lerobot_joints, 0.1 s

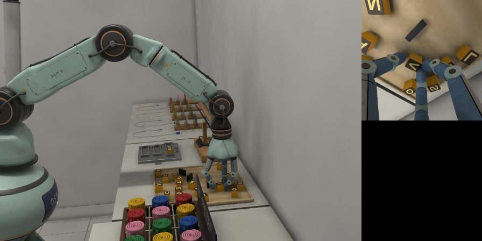R joints 5 50 72 1 49 -20, 598 -52 829, 1 1 -100, 97 25 1, 20, tips 0 -37 146, 7 4 147, -8 4 147. Torso joints 268. Base. Camera 404 -1138 1326, 6 96 -25, 99 -8 -6
{"j1.pos": 4.9, "j2.pos": 50.2, "j3.pos": 71.9, "j4.pos": 1.4, "j5.pos": 49.3, "j6.pos": -20.4, "grip.pos": 14, "thumb_x.pos": 0.0, "thumb_y.pos": -37.3, "thumb_z.pos": 146.4, "index_x.pos": 7.2, "index_y.pos": 4.1, "index_z.pos": 146.6, "middle_x.pos": -7.6, "middle_y.pos": 3.8, "middle_z.pos": 146.9, "t1.pos": 267.8, "forward.pos": 0.0, "left.pos": 0.0, "turn_left.pos": 0.0}

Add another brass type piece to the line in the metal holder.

{"j1.pos": 4.9, "j2.pos": 50.2, "j3.pos": 71.9, "j4.pos": 1.4, "j5.pos": 49.3, "j6.pos": -20.4, "grip.pos": 9, "thumb_x.pos": 0.0, "thumb_y.pos": -26.3, "thumb_z.pos": 146.4, "index_x.pos": 6.2, "index_y.pos": 4.0, "index_z.pos": 146.7, "middle_x.pos": -7.1, "middle_y.pos": 4.0, "middle_z.pos": 146.7, "t1.pos": 267.8, "forward.pos": 0.0, "left.pos": 0.2, "turn_left.pos": 0.0}
